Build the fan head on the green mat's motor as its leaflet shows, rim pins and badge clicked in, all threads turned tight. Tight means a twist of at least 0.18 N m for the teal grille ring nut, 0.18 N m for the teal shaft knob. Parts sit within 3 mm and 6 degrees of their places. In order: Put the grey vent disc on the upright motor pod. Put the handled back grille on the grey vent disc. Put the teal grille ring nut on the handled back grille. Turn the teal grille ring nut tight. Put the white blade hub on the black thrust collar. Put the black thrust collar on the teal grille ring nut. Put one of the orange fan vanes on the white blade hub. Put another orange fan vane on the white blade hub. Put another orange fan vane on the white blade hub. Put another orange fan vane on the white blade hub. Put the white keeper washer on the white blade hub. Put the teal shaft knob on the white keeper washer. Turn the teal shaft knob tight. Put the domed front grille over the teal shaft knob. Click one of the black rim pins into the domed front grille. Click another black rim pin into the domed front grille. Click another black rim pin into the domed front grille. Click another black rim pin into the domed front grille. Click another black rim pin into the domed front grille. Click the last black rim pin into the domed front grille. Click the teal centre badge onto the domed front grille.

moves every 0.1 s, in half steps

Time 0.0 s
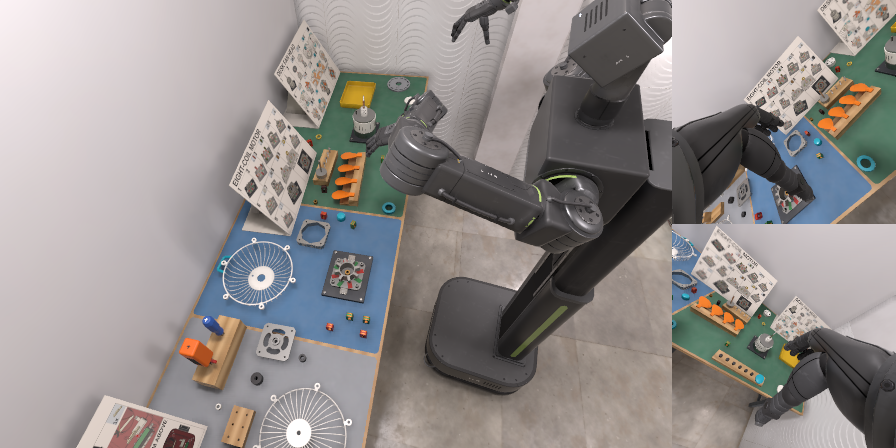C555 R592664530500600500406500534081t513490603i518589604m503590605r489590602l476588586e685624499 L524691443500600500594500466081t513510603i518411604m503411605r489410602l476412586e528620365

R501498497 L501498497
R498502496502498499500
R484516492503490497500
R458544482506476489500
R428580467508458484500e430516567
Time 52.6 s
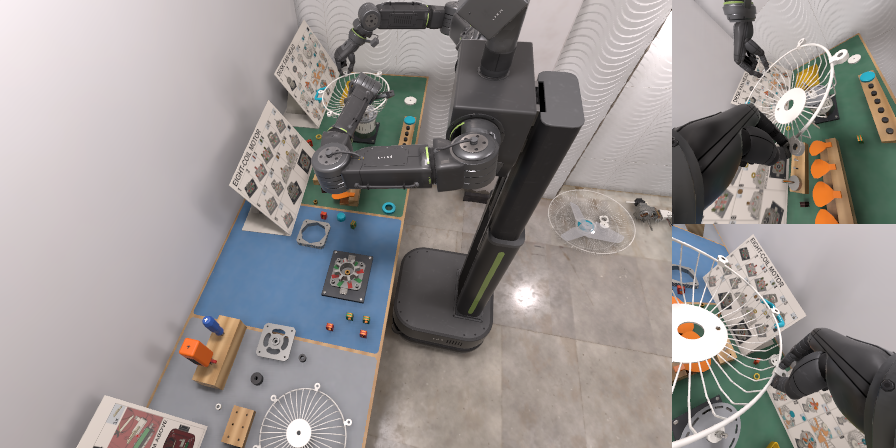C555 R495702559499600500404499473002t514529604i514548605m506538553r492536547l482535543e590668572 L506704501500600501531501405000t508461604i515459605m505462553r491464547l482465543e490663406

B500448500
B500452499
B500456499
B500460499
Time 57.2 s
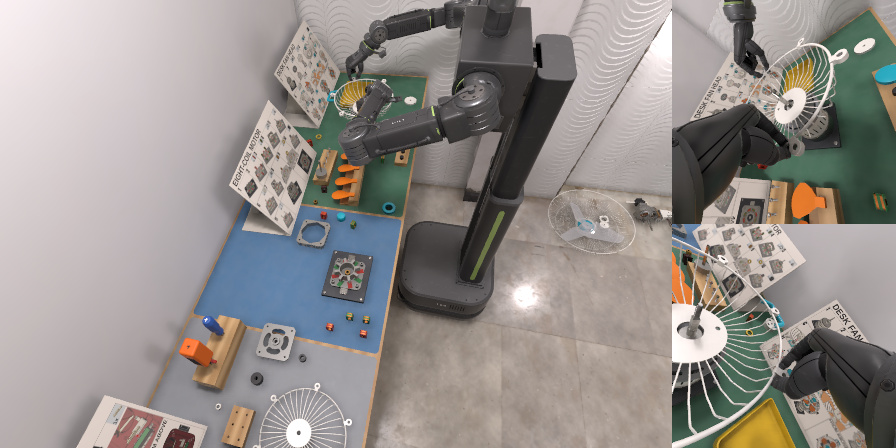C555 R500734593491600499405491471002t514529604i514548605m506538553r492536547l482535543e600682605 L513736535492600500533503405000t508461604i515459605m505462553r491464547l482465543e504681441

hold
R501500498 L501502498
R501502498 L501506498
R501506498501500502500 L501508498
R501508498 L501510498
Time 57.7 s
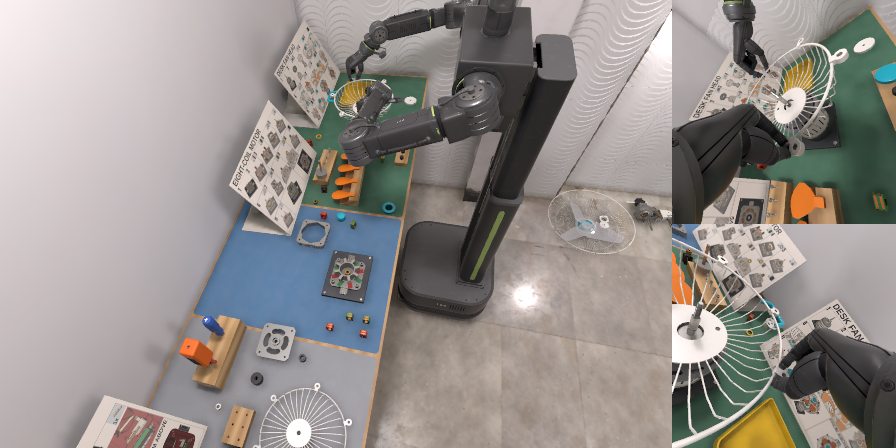C555 R500734593491600499405491471002t514529604i514548605m506538553r492536547l482535543e600682605 L513737535492600500533503405000t508461604i515459605m505462553r491464547l482465543e504681441

R503510497 L501510498501500502500
R503510497 L501512498
R501510498 L501510498
R501508498 L501510498
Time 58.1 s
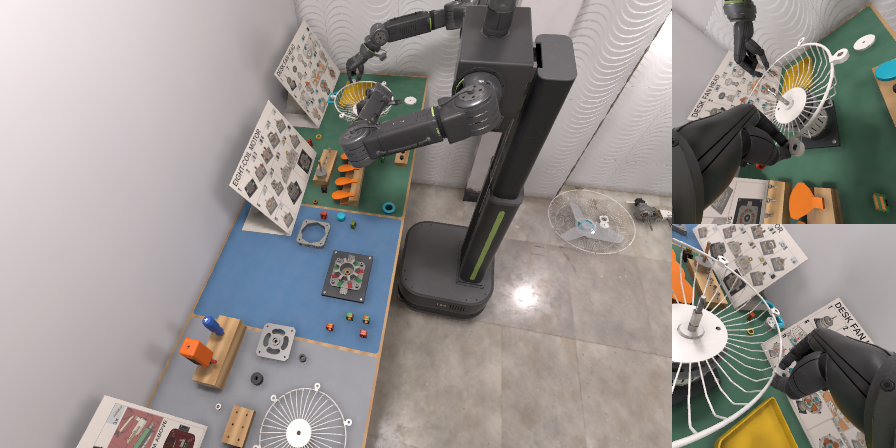C555 R501737593491600499405491471002t514529604i514548605m506538553r492536547l482535543e600683605 L513739536491600500533503406000t508461604i515459605m505462553r491464547l482465543e505683441

R501506498 L501506498
hold
L503500497
hold
hold
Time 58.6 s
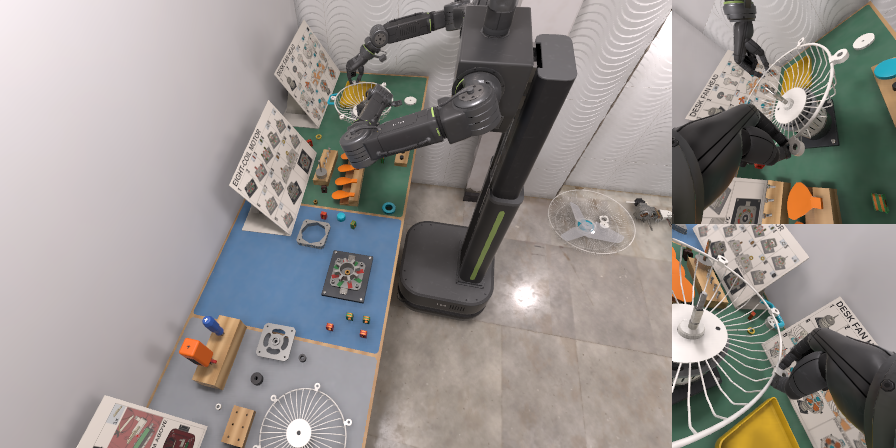C555 R501738593491600499405491471002t514529604i514548605m506538553r492536547l482535543e600683604 L513740536491600500533503406000t508461604i515459605m505462553r491464547l482465543e505683441

L501498498
R501498498
R501502498 L501502498
R501504498 L501504498500500500500
R501508498 L501508498
R501510498 L501510498
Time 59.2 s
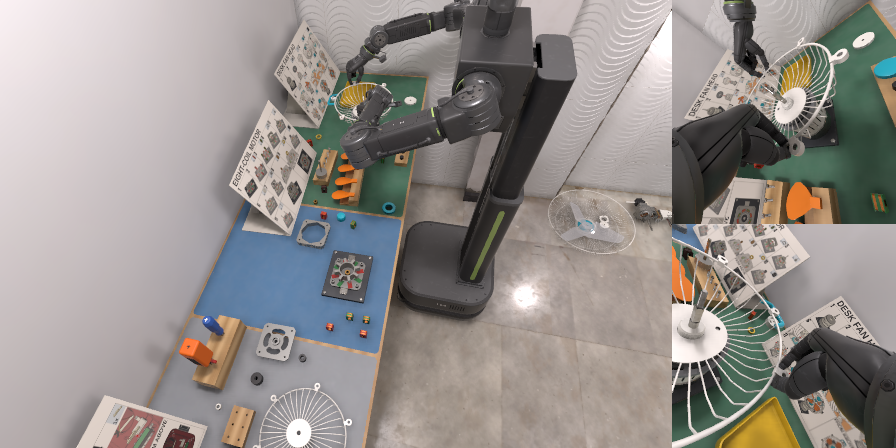C555 R500739593491600499405491471002t514529604i514548605m506538553r492536547l482535543e599684604 L513741536491600500533503406000t508461604i515459605m505462553r491464547l482465543e505684441

R501510498 L501510498
R501510498 L503510497
R501508498 L503510497
R503506497 L503508497
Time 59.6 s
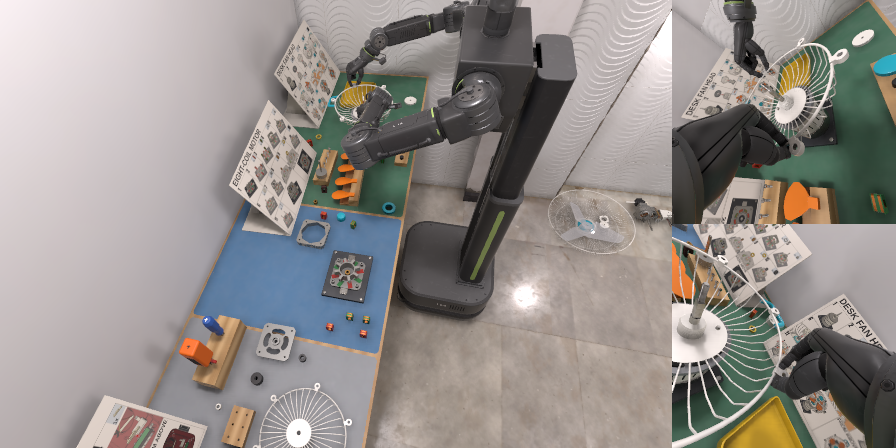C555 R500741593491600499405491471002t514529604i514548605m506538553r492536547l482535543e599685604 L513743536491600500533503406000t508461603i515459605m505462553r491464547l482465543e506685441

R503504497
hold
L501500498
R501498498
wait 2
R501498498500498500500t501510497i501490497 Lt504489496i502510496
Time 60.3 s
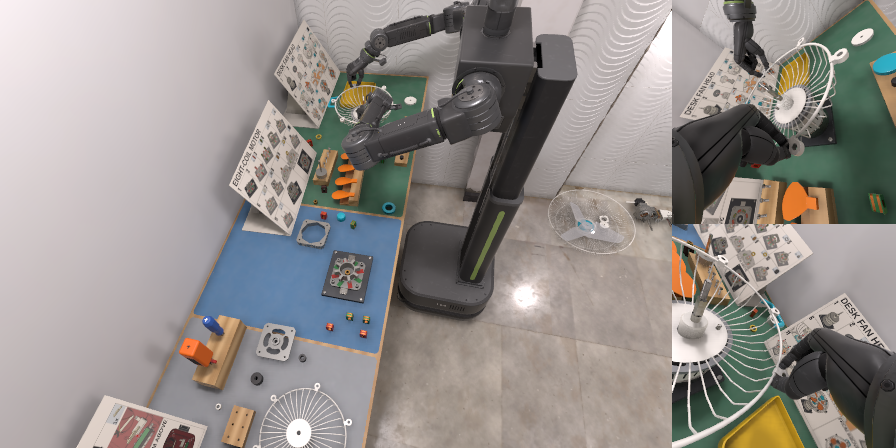C555 R501741593491600499405491471002t514529604i514548605m506538553r492536547l482535543e599685604 L513744536491600500533503406000t508461603i515459605m505462553r491464547l482465543e506685441

Rt500501500i500499500 Lt500501500i500501500
Rt500499500i500501500 Li499499500
Rt500498500i500501499 Lt499502500i496498500
Rt500498499i500502499 Lt500502500i498499499
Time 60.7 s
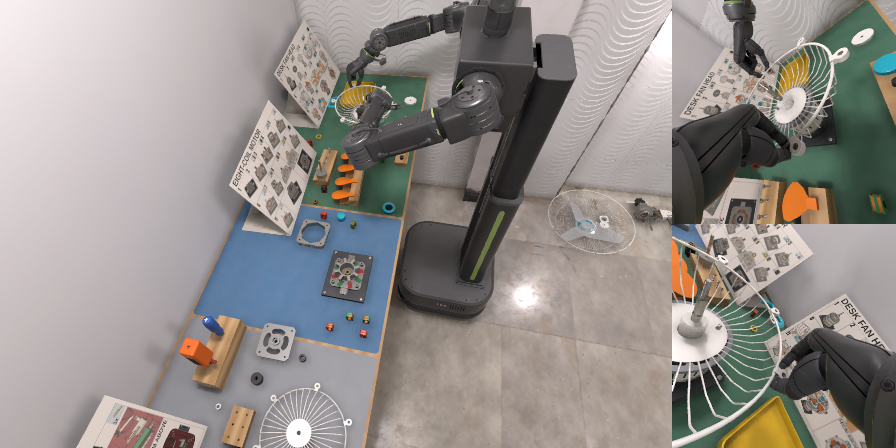C555 R500741593491600499405491470005t513527604i514550606m506538553r492536547l482535543e599685604 L513744536491600500533503406000t507463604i515457606m505462553r491464547l482465543e506685442

Rt501497500i500502500 Lt501503500i500498499
Rt500493500i499507500m500498503r500498502l500499502 Lt503509500i499490499m500501503r500500502l500501503
Rt500492501i499508500m500499503r500497503l501498503 Lt504510501i498484499m500500505r500501503
Rt500492501i499508500m500499506r500499505l500498504 Lt504509501i498490500m500500506r500502506l501502505
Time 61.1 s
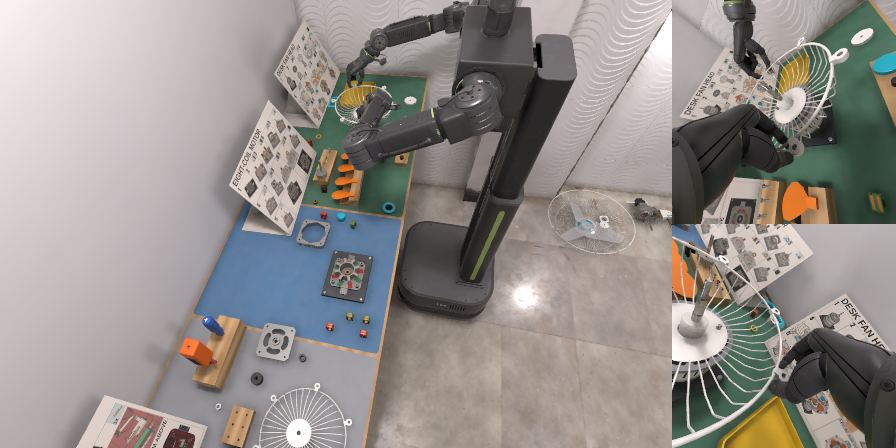C555 R501741593491600499405491470012t513522604i513556605m506537555r492534549l482534544e599685604 L513744535491600500533503406002t509470604i514450605m505463555r491465548l481466545e506685441

Rt499494501i499506500m500500505r500500503 Lm500502504r500501503l500500503
Rt500499500i500502500m500500505r500500502 Lt502502500m500501504
Rt500503500i500499500m500500504r500500504l501500503 Lt501501500m500501503r500500502l500500501
R501498498t501510498i501493499r500500503 Ll500500501
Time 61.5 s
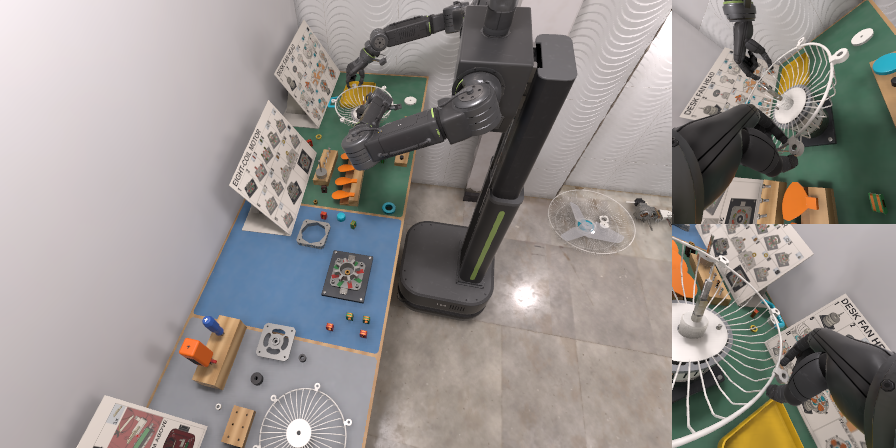C555 R500741593491600499405491470019t513517605i513561605m506537560r492534552l482533547e599685603 L513744536491600500533503406008t512475604i513445605m505464560r491466552l481466547e506685441

Rt500503500i500499500r500500503
Rt500505499i500495499l500500501 Lm500499501r500500502l501500501
Rt500510498i501491498m500500498r500500498l500500498
Rt500507499i501493499m500500497
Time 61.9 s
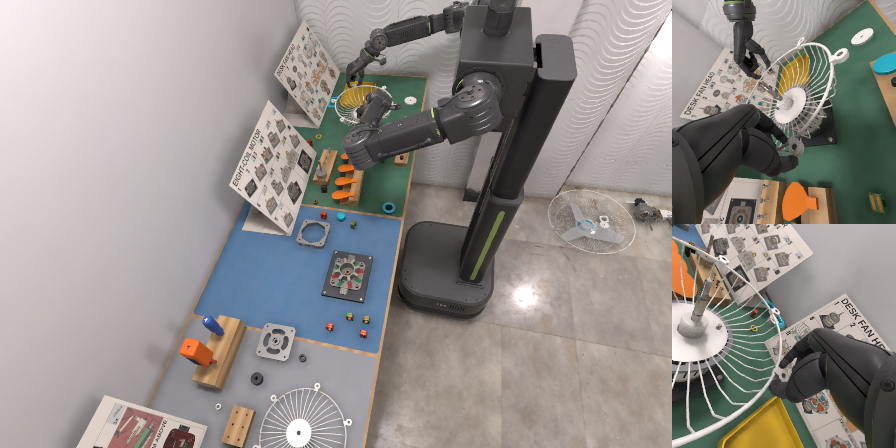C555 R500741593491600499405491470008t513525604i513555604m506537562r492534555l482533549e599685603 L513744536491600500533503406008t512475604i513445605m505464562r491466555l482466549e506685441

Rt500504499 Lr500500501l500501501
Ri500500501m500500497r500500498l500500498
Rt500500501m500500497r500500498
Rl500501498 L501498498
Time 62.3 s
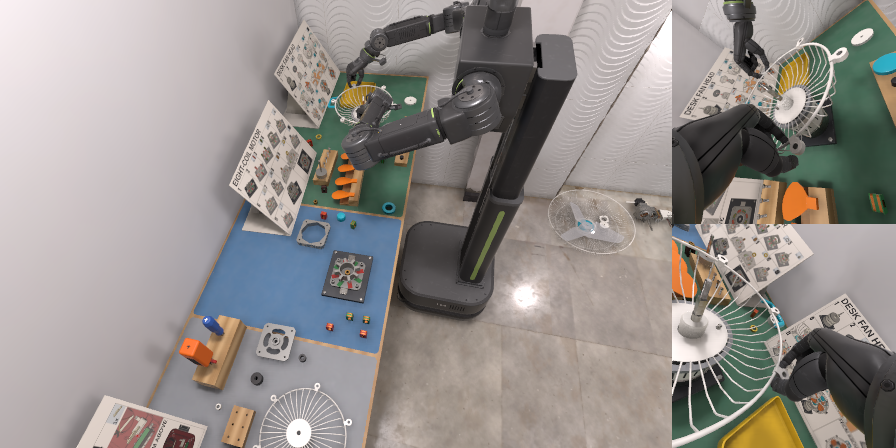C555 R500741593491600499405491470005t513527604i514552605m506537557r492534552l482533547e599685603 L513744536491600500533503406008t512475604i513445605m505463562r491466555l482467550e506685441

Rt500501500r499501499
Rt501502500i500498500l500501500
Rt500502500m500500501
R500494500t500501500i499499500m500500502r500500501l500500501
R499488504l500499501
R498474509m500500502r500499502l501499502 L501492498
